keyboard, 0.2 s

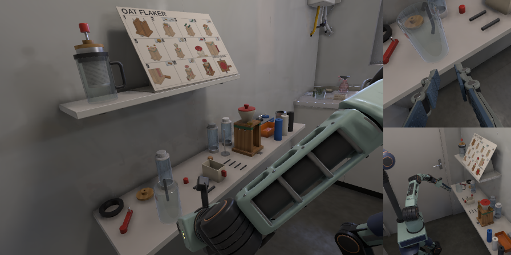R -54 418 415, -30 64 71, 92 -1 40, 31. Base. Camera 480, -4 33 94, 99 11 0

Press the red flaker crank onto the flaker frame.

B 13 18 0.0
